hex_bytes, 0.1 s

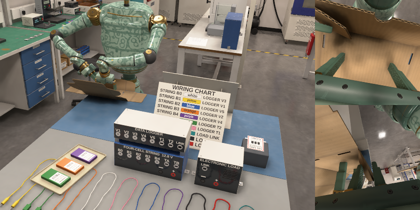R -358 848 1946, 73 66 -17, 24 -1 97, 23. L -293 876 1855, 5 98 18, 97 0 -26, 109. Base. Camera 893, 2 46 89, 100 -5 0

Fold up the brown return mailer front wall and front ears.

8047EA8148008087F4E00800800800800800800026800800800
